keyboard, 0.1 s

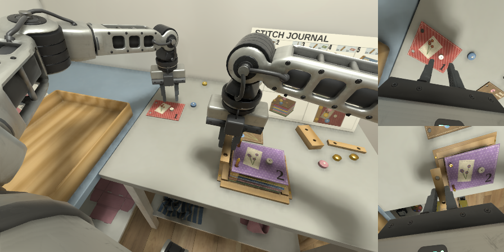R 95 318 250, 0 100 0, 96 0 -28, 19. L -70 372 510, 0 100 0, 99 0 11, 34. Base. Head 25 46. Camera 439, 0 72 70, 100 0 0

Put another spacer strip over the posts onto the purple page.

R> d10 f2 w1 x19
